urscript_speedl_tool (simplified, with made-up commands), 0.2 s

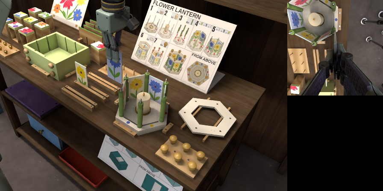R -72 427 700, -1 100 0, -62 0 -79, 3. Camera 701, 3 64 77, 100 -4 0

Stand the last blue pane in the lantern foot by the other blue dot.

speedl(in_tool([0.209, -0.018, 0.037, 0.00, 0.00, 0.00]), a=5)
rq_move(255)
